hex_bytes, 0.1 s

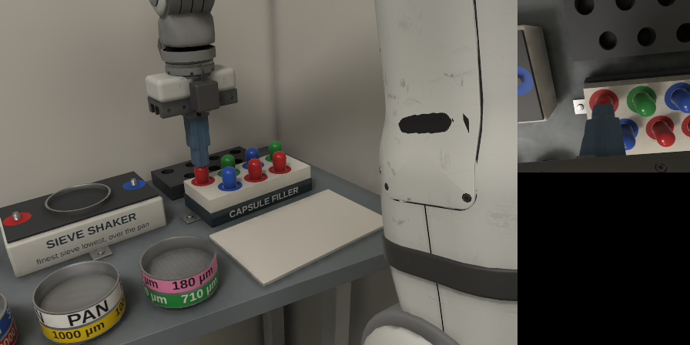R -95 225 568, -1 100 1, 83 0 56, 0. Camera 305, -2 41 91, 100 5 0

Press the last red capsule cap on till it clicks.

7F67F97817F4801801A2E
